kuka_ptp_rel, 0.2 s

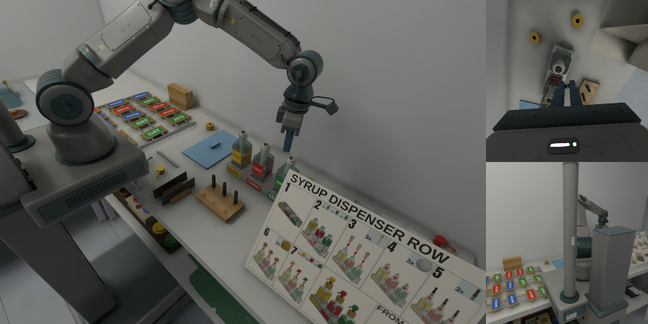R joints 17 52 -54 83 43 68 -11, 453 -437 238, 0 0 -100, -91 -42 0, 10. Torso joints 602. Base. Camera -74 -706 648, 59 49 -64, 67 -74 6

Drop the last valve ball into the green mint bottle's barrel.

PTP_REL {A1 1.14, A2 2.02, A3 0.74, A4 -4.44, A5 0.32, A6 1.64, A7 2.05}
GRIP(0.0)
